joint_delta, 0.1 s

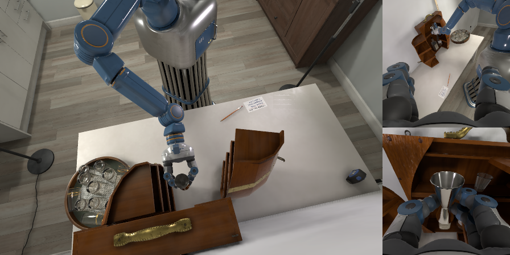R joints 81 65 48 93 -11 -55 40, 495 -658 396, 68 -70 -20, -72 -69 0, 18, tips 0 -21 116, 16 22 118, -15 19 117. L joints -4 5 -10 111 42 76 -33, 381 96 716, -3 -87 -50, -98 12 -16, 115, tips 0 72 116, 15 -71 117, -15 -71 117. Torso joints 471. Camera 599 -697 994, -27 31 -91, 83 55 -6

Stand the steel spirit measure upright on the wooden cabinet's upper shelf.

R466515495413514557496485t500506497i500493497m500496498
